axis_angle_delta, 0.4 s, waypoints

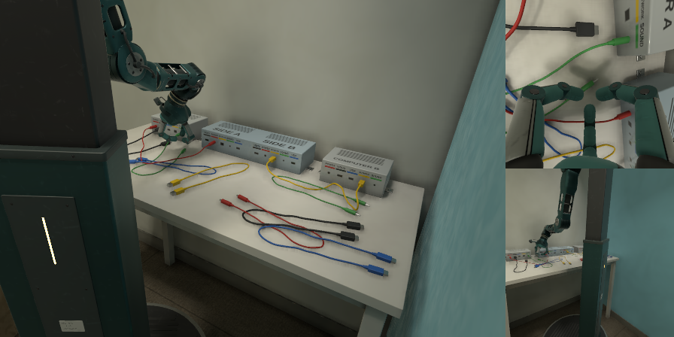R 434 -122 52, 35 -6 -94, 30 -94 16, 22, tips 0 -19 137, 16 10 136, -17 10 137. Base. Camera -635 -320 454, 90 -5 -43, -3 -100 5

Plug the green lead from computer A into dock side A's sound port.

position: -0.2 -0.3 -4.4; rotation: -0.75 0.50 -0.43 1.1; gripper: 2.2; thumb: 0.0 0.1 0.0; index: 0.0 0.0 0.0; middle: -0.1 0.0 0.0
base: 0.0 0.0 0.0
